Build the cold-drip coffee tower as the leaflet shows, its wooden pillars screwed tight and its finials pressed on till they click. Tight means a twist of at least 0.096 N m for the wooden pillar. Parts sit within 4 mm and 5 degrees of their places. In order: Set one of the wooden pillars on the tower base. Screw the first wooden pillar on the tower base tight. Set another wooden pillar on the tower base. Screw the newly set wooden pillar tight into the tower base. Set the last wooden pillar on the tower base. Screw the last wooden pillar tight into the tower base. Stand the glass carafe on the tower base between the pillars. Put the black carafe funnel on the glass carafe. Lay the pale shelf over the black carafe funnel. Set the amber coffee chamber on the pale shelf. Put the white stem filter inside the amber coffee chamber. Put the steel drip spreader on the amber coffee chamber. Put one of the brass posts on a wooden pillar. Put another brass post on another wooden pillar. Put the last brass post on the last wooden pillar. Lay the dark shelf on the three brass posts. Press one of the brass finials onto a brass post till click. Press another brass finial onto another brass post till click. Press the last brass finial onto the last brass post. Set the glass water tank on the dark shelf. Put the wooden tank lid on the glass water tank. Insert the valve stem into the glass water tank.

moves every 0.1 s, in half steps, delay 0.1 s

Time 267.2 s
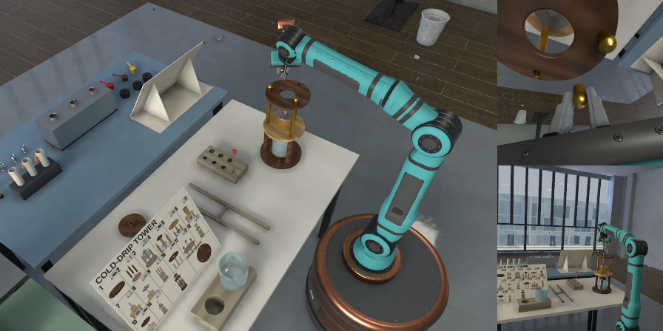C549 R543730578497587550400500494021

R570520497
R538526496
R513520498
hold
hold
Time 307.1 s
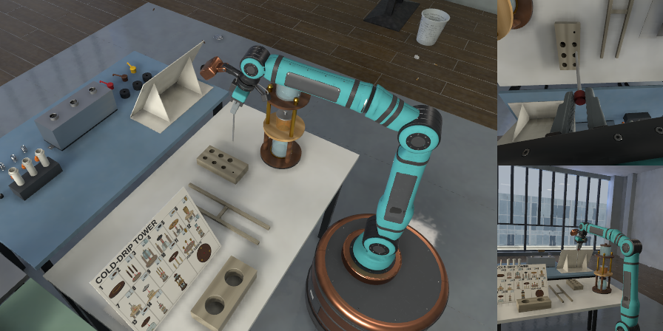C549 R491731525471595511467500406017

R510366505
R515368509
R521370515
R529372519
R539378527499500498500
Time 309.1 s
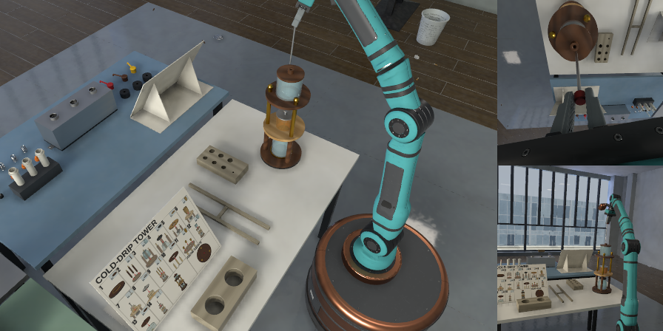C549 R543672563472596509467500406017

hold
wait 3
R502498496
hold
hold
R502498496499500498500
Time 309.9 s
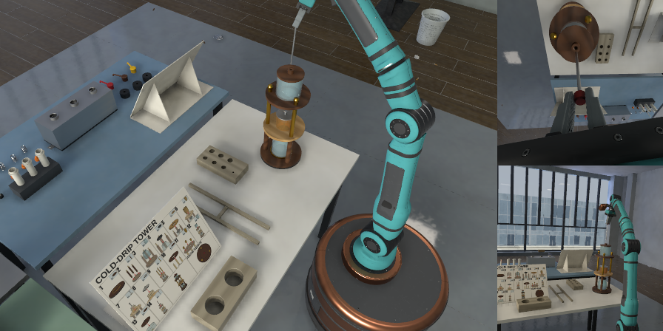C549 R543672563472596510467500406017

R502502496498500497500
R502506496
R502510496
R502510496
R502510496
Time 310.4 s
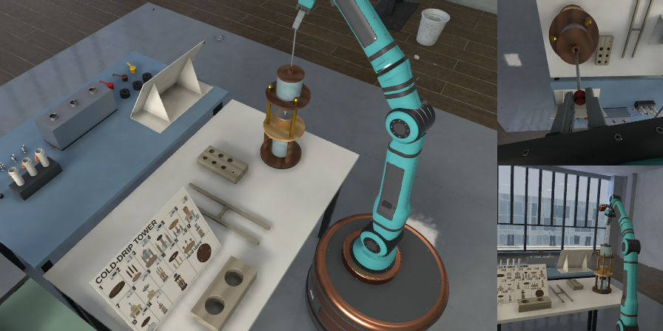C549 R543674562474596509467499406017

R502510499
R502510499
R502510499
R501512497
R501512497
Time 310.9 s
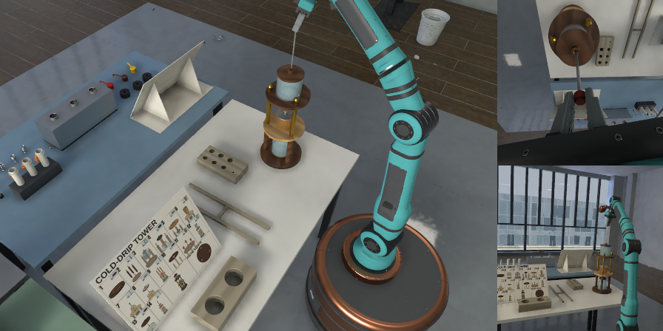C549 R543677562474596509467499406017

R501510497
R503510498
R503510498
R503508498
hold
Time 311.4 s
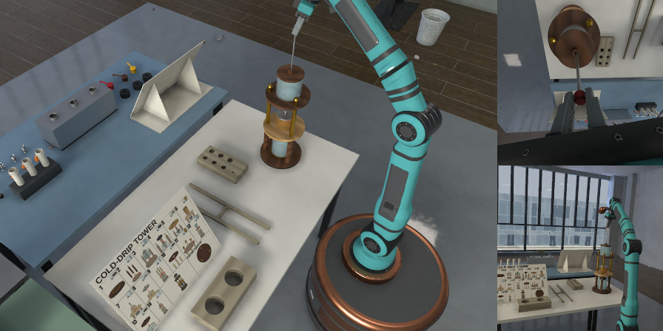C549 R544679562474596509467500406017

R501500497
hold
hold
R502516499
R502536499
R503552498
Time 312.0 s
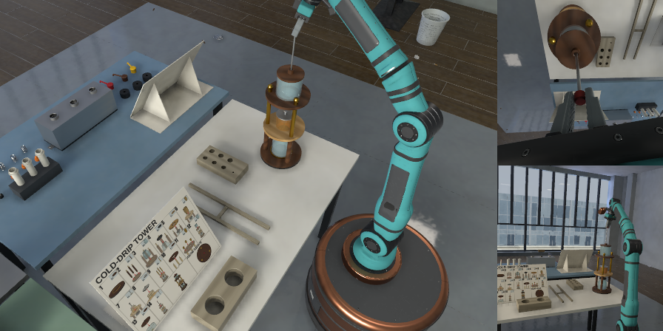C549 R543683563474596509467499406017

R502556496502500499500
R502556496
R501558497
R502558499
R502558499
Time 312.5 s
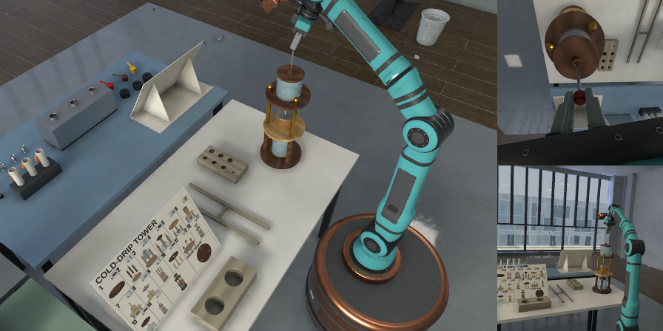C549 R543696562474596509467500406017

R502558499
R502558496
R502556496
R502554496
R502548499
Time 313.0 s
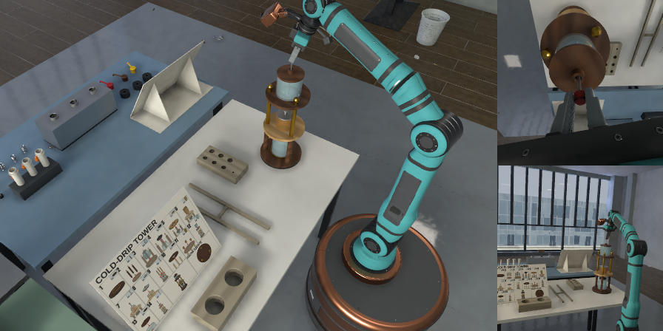C549 R543709562474596509467500406017

R502536499
R502524499
R502516499
hold
hold
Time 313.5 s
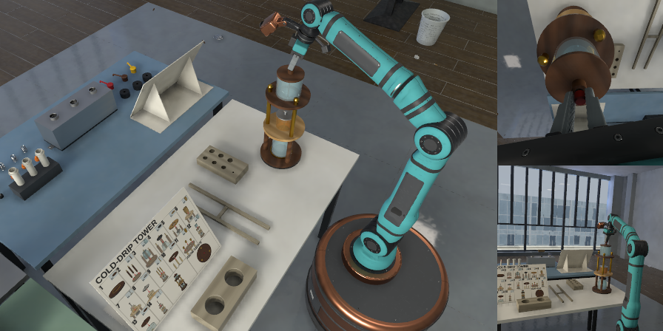C549 R543715562474596509467500406017

hold
R501498497500500500516
hold
hold
hold
hold
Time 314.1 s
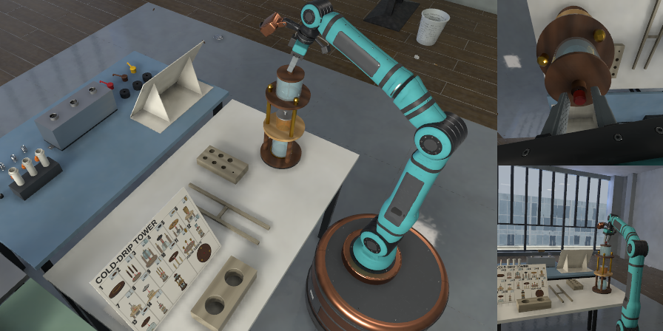C549 R543715562474596509467500406033

hold
hold
R505474497
R509448492500500500540
R529430471500500500540
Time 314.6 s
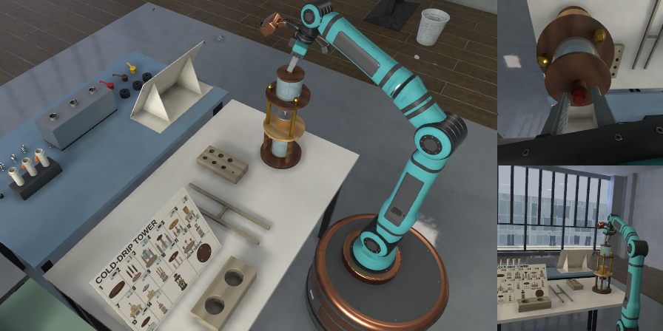C549 R544713562474596509467500406034

R554430448500500500540
R578442425500500500524
R588456416
R583470419
R574476428
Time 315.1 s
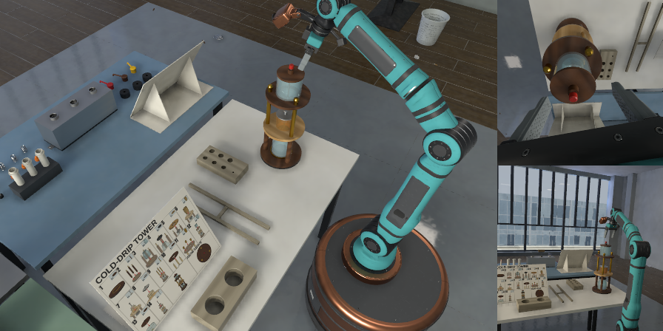C549 R557701550474596509467500406090

R558480446
R541486461
R522492479
hold
R503498498
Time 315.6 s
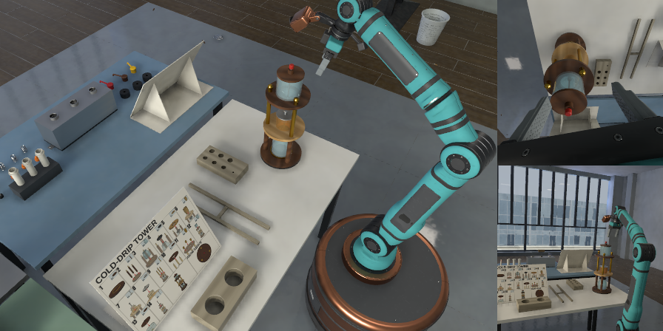C549 R567698540474596509467500406090

hold
hold
hold
hold
hold
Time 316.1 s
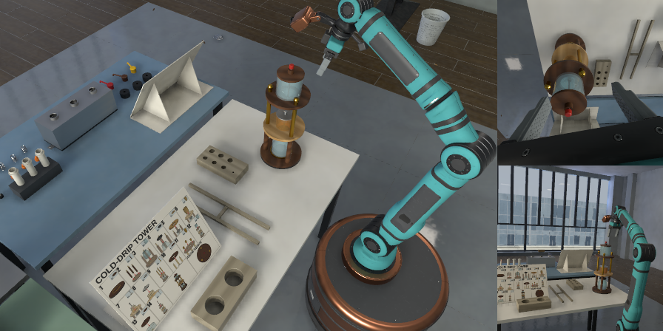C549 R567698540474596509467500406090

hold
hold
hold
hold
hold
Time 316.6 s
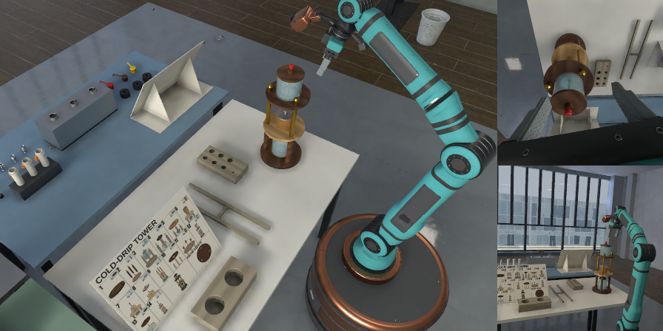C549 R567698540474596509467500406090

done
